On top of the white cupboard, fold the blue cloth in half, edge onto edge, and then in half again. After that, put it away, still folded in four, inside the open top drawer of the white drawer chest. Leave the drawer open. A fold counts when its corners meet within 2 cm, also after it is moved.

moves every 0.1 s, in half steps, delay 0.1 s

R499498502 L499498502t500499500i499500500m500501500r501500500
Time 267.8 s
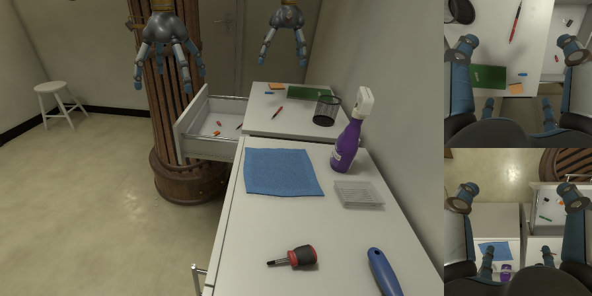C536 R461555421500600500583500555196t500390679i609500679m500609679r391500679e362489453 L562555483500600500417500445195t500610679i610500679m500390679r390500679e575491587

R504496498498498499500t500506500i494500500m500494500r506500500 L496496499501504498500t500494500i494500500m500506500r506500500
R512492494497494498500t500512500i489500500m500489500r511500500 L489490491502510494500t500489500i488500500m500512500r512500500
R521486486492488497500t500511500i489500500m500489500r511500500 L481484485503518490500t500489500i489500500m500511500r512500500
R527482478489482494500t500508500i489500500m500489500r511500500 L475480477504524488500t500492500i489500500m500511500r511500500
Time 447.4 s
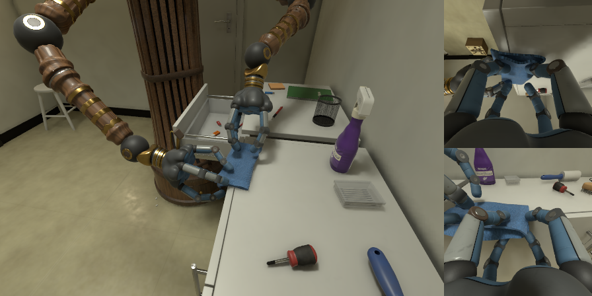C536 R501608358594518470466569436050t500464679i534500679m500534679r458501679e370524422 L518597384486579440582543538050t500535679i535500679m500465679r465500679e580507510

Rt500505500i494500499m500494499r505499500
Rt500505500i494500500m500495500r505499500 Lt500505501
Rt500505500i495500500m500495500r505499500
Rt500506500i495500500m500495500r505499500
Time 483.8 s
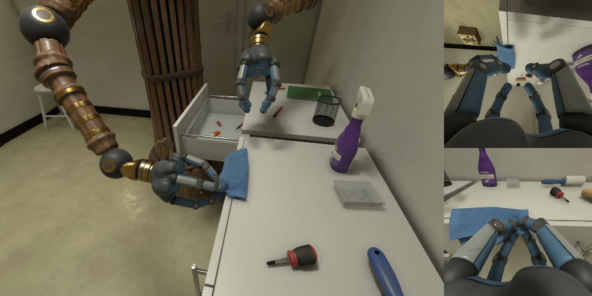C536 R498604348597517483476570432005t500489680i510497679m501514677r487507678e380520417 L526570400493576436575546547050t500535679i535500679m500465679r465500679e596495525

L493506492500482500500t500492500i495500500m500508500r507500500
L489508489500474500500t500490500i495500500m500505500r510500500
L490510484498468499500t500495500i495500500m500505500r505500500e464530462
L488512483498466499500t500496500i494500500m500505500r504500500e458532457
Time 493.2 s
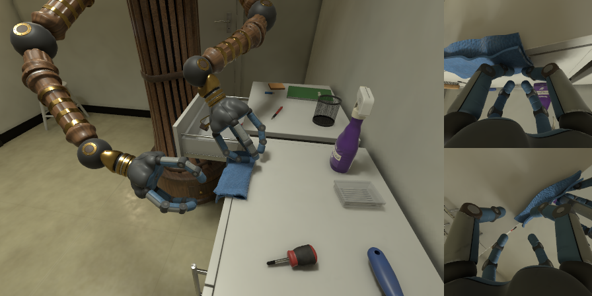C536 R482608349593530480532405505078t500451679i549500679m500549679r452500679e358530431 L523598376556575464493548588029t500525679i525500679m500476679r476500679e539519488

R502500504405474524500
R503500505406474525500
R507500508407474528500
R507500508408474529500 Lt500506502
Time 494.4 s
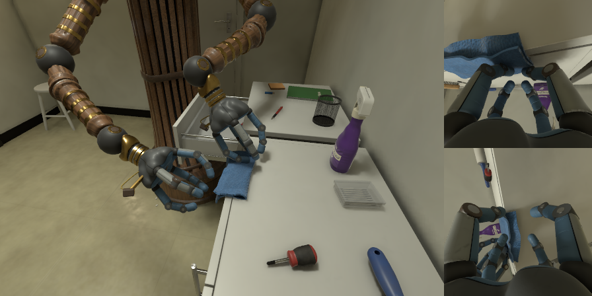C536 R485609352587535465504565576078t500451679i549500679m500549679r452500679e356549447 L523598376556575464493548588029t500525679i525500679m500476679r476500679e539519488

hold
hold
R503494502t500505500i496500500m500496500r505500500
R508490503t500511500i490500500m500490500r510500500 Li502501501
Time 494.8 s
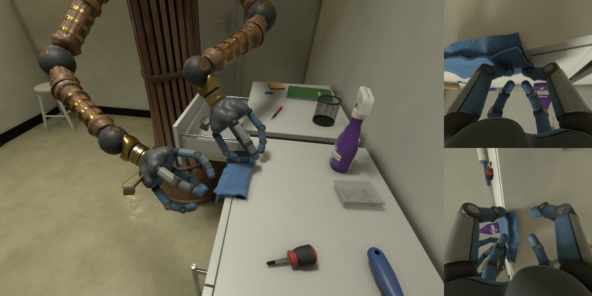C536 R485609351587535465504567574078t500451679i548500679m500548679r452500679e356549448 L523598376556575464493548588029t500525679i525500679m500476679r476500679e539519488

R509488502t500513500i488500500m500488500r512500500 Lt500505502
R509486502t500513500i488500500m500488500r512500500
R507486501t500506500i495500500m500495500r506500500
R507488501t500504500i495500500m500494500r506500500
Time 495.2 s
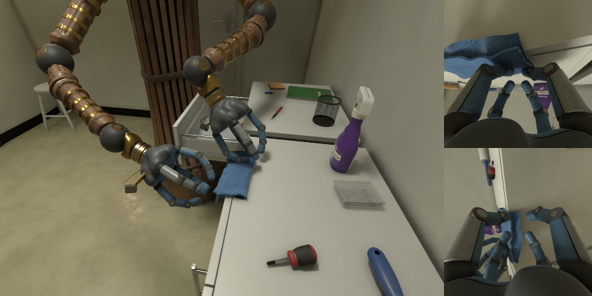C536 R487607351587535465504566575049t500467679i536500679m500535679r465500679e356547446 L523598376556575464493548588029t500524678i525500679m500476679r476500679e539519488

R509488502t500503499i497500499m500496499r503500499
R509488502t500507497i491500496m500491496r509500496 Lt500505503
R509492502t500501500i499500500m500499500r502500500
R512494501t500498501i500500501m500501501r499500501
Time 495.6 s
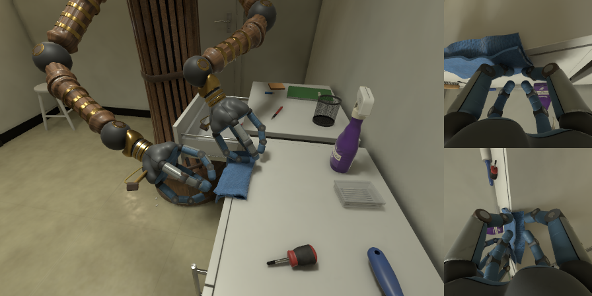C536 R489605351587535465504566575037t500473678i529500677m500529677r472500677e356545444 L523598376556575464493548588029t500524679i525500679m500476679r476500679e539519488

R513496500i502500502
R513498500
R514498498
R518496499
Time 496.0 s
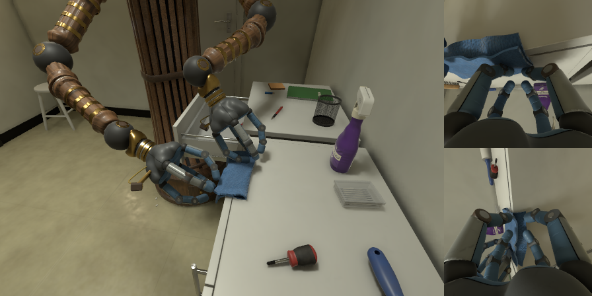C536 R491605351587535465504566575042t500470679i531500679m500531678r470500679e357545443 L523598377556575464493548588029t500524679i525500679m500476679r476500679e539519488

R521496499
R521496499 Lt500506502
R517498498
R516498500
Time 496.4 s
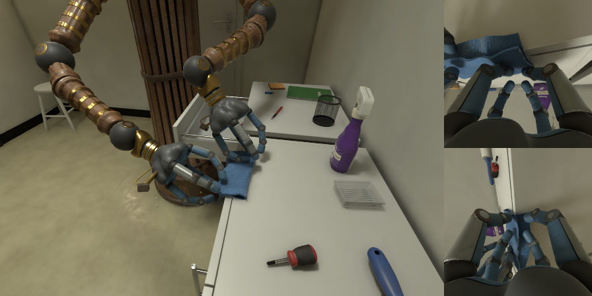C536 R496605350587535465504566575042t500469679i531500679m500531679r469500679e361545440 L523598376556575464493548588029t500524679i525500679m500476679r476500679e539519488

R510498500
Lt500505502
hold
hold
hold
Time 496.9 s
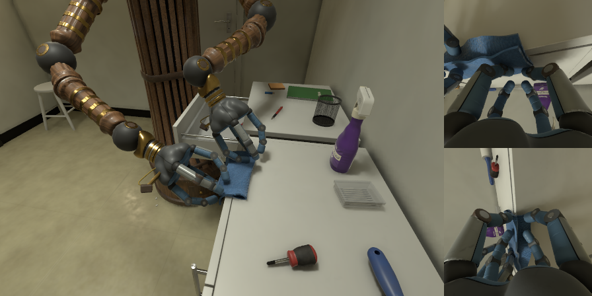C536 R497605349587535465504566575042t500469679i531500679m500531679r469500679e362545440 L523598376556575464493548588029t500524679i525500679m500476679r476500679e539519488

R502496504497500498500t500505500i495500500m500496500r504500500
R500496503497500495500
R500498503499500494500t500506500i495500500m500495500r505500500 Li502502501
R499498502499500494500t500505500i495500500m500495500r505500500
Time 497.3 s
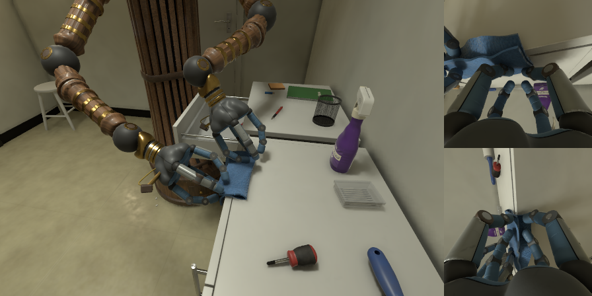C536 R497604349588532464505567574034t500474679i527500679m500528679r473500679e363547442 L523598376556575464493548588029t500524679i525500679m500476679r476500679e539519488

R500496503497500495500t500505500i495500500m500495500r505500500
R500496503497500495500t500506500i495500500m500495500r505500500
R500498503498500493500t500506500i495500500m500495500r505500500
R500498503498500493500t500506500i495500500m500495500r505500500
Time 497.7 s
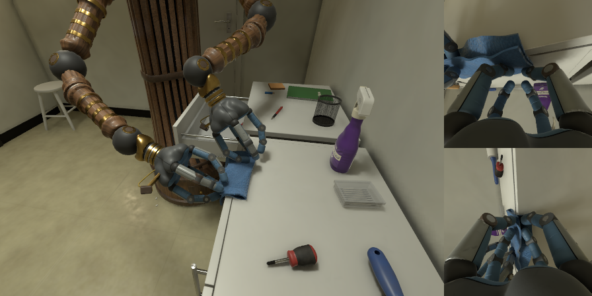C536 R497604349589528464508568573022t500481679i522500679m500522679r478500679e365552446 L523598376556575464493548588029t500524679i525500679m500476679r476500679e539519488

R502496504497500495500t500506500i494500500m500495500r505500500
R502496501497500495500t500506500i494500500m500495500r506500500
R500498503498500493500t500506500i494500500m500494500r506500500
Rt500506499i493500499m500494499r506500499
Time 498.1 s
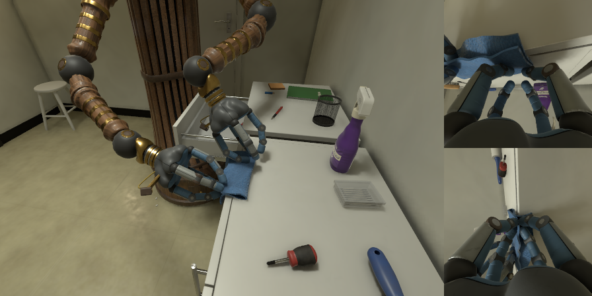C536 R497604349590523464511569571009t500488680i516500680m500516679r484500679e368557450 L523598376556575464493548588029t500524679i525500679m500476679r476500679e539519488

R500496503500500497500t500507499i492500499m500494499r507500499
R502496501498500499500t500508499i491499498m499493499r507500499
Rt500509499i489499500m499493499r508501499
R500498503i492499498m499496498r511500500
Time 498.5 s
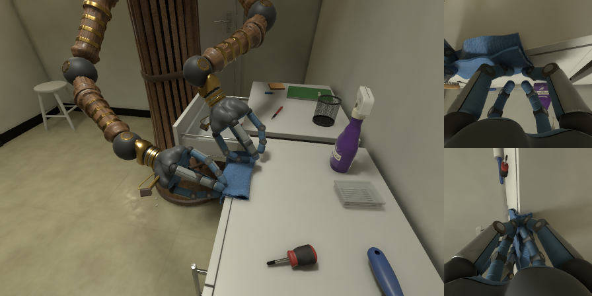C536 R497604349591521464512569571004t500491682i514501682m501514681r486499681e369559452 L523598376556575464493548588029t500524679i525500679m500476679r476500679e539519488

Rt500506497i495498495r512500498
Rt500512494i483498492m499485492r516500490
R498498503t500525486i465498480m499467480r533500475 L498504503
R493500505t500536476i451498464m498454464r547500458 L493504505
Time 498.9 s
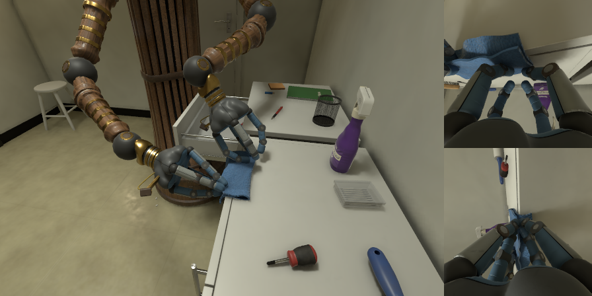C536 R497604349591521464512569571002t500493682i510502683m502514681r488500684e369559453 L523598376556575464493548588029t500524679i525500679m500476679r476500679e538519488

R492500504t500539472i447498456m499451459r550500454 L491504505
R492500504i447498456r550500455 L488504506
R489500504 L488504506
R491500505 L491504505
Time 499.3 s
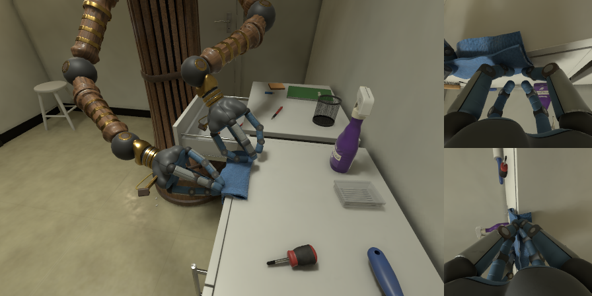C536 R495604350591521464512570571000t500494682i509503683m501513681r488500682e368560454 L521598377556574464493548588029t500524679i524500679m500476679r476500679e538519487

R495498503 L493504505
hold
hold
hold
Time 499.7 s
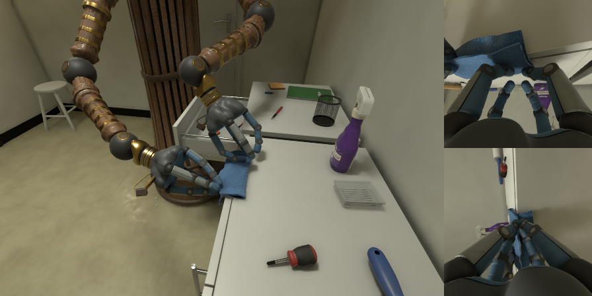C536 R494604350591521464512570571000t500494682i509503683m501513681r488500682e368560454 L520598377556574464493548588029t500524679i524500679m500476679r476500679e537520487

hold
Li503501500
Lt500504502
Li504501501
hold
Lt500506502i505501502m500498500r498500500
Lt500512502i510501501m500493500r493500500
L498502503t500513502i511501502
L496500505t500513502i512501502
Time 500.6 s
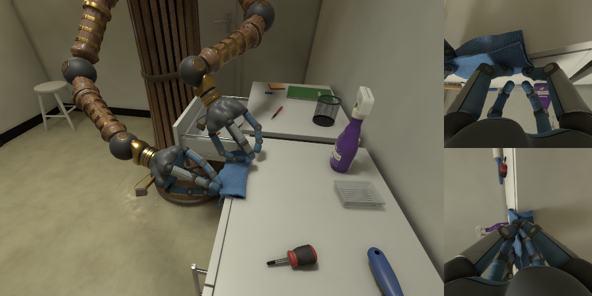C536 R494604350591521464512569571000t500494682i509503683m501513681r488500682e368560454 L520598377556575464493548588032t500525678i526500678m500473678r473500678e537520487

L496500505t500512503
L496498505i509499502
L498496503t500504502i503499501m500502499r502500499
L499484504t500496499i493498498m500509497r509500497
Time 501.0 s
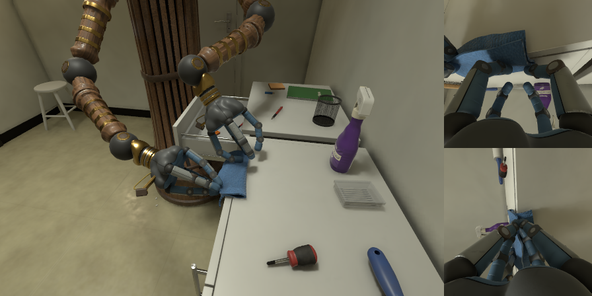C536 R494604350591521464512569571000t500494682i509503683m501513681r488500682e368560454 L519597377556575464493548588043t500532678i531502678m500469679r469500679e537519487

L499468504t500489495i483499493m500516492r517500492
L481464511497502495500t500486494i480499491m500519491r519500491
L457474522493502487500t500504503i506500504m500492504r491500504
L438488530489502481500t500509505i513500507r485500507e464502487
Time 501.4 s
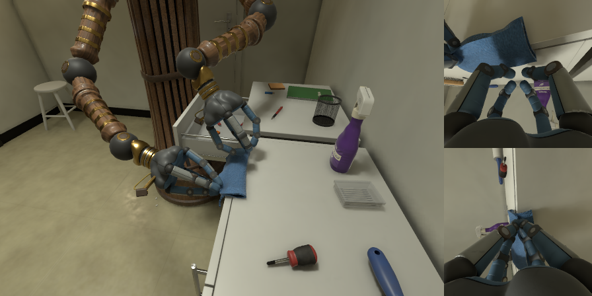C536 R494604350591521464512569571000t500494682i509503683m501513681r488500682e368560454 L518592378556574463495549587019t500522674i518500672m500484672r484500672e539518487

L432496531488500480500
L435506528489500479500m500494502
L439518526486500476500
L448528520484500472500
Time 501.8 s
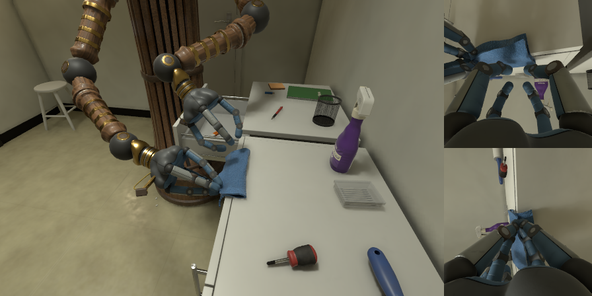C536 R494604350591521464512569571000t500494682i509503683m501513681r488500682e367560454 L504590384566561456503556583041t500531679i530500679m500470679r470500679e530520485

L455538515482498471500
L466546511482496471500
L479550507481498472500
L495546503485498478500e406532515
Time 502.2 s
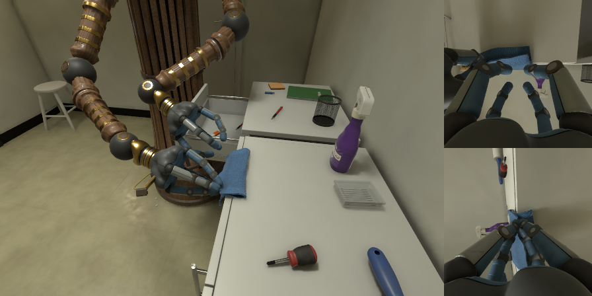C536 R494604350591521464512569571000t500494682i509503683m501513681r488500682e368560454 L494598387578539451515565575042t500531679i530500679m500469679r470500679e510527485

L506536502490498484500e422524515
L507520501495500491500
hold
hold
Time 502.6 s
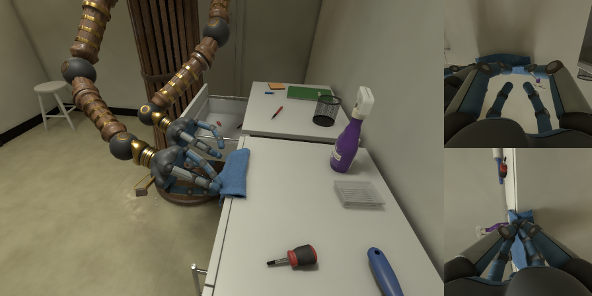C536 R494604350591521464512569571000t500494682i509503683m501513681r488500682e368560454 L494606386583524449523568569042t500531679i530500679m500469679r470500679e495533489

hold
L501506496497504498500t500501500i501500500m500499500r499500500
L503512490493510492500t500507500i507500500m500494500r493500500
L509510489495510491500m500494500
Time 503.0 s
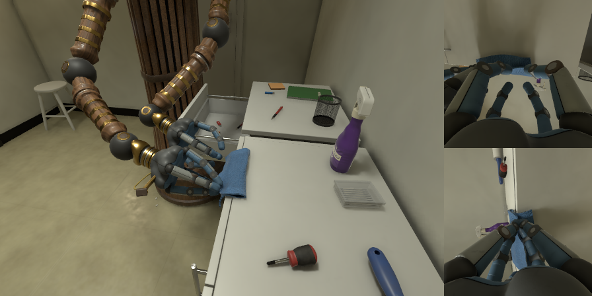C536 R494604350591521464512569571000t500494682i509503683m501513681r488500682e368560454 L494607386582523448524569568043t500531679i531500679m500469679r469500679e494533489

L515504491497508495500m500495500
L518502494t500501500
L524500496
L524498499
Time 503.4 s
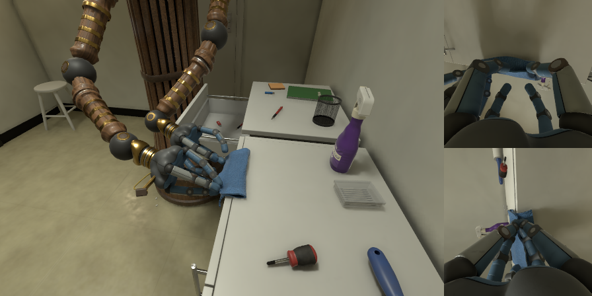C536 R494604350591521464512569571000t500494682i509503683m501513681r488500682e368560454 L497608383580517442531570565055t500538679i537500679m500463679r463500679e493535490

L518498499
L510498500
L506496502
L502490504
